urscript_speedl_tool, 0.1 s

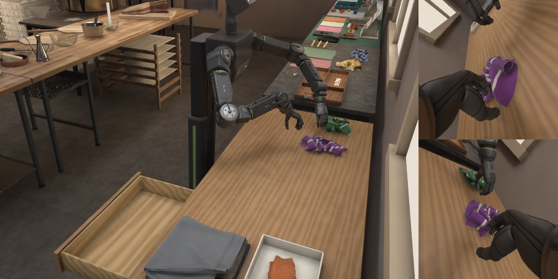R 442 884 1695, 0 100 0, 98 0 20, 37, tips 13 15 104, 18 64 105, 3 65 105, -10 65 102, -23 67 92. L 624 934 1838, 15 99 -2, 14 0 99, 35, tips 12 -15 104, 18 -63 105, 3 -63 105, -11 -64 102, -23 -66 92. Base. Camera 1836, 1 49 87, 100 -1 0

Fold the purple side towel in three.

speedl(in_tool([0.000, 0.000, 0.000, 0.00, 0.00, 0.00]), a=5) # right
rq_move(138) # right
set_thumb([0.000, 0.000, 0.000]) # right
set_index([0.000, 0.000, 0.000]) # right
set_middle([0.000, 0.000, 0.000]) # right
set_ring([0.000, 0.000, 0.000]) # right
set_little([0.000, 0.000, 0.000]) # right
speedl(in_tool([0.004, -0.043, 0.091, 0.18, -0.10, 0.51]), a=5) # left
rq_move(143) # left
set_thumb([0.000, 0.000, 0.000]) # left
set_index([0.000, 0.000, 0.000]) # left
set_middle([0.000, 0.000, 0.000]) # left
set_ring([0.000, 0.000, 0.000]) # left
set_little([0.000, 0.000, 0.000]) # left
set_base([0.000, 0.000, 0.00])
